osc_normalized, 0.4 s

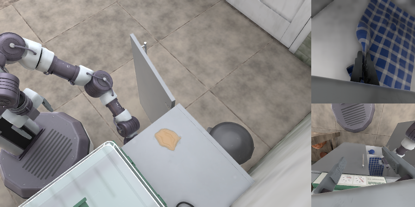R 304 52 918, 0 0 -100, 0 100 0, 104. L 708 203 456, 68 -8 -73, -6 -100 6, 7. Camera 834 -43 1757, -23 38 -90, 87 50 -1

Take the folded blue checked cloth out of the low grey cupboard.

[0.001, -0.001, 0.000, 0.000, 0.000, 0.000, -1.00, -0.162, 0.060, 0.253, 0.010, -0.034, -0.022, 0.90]
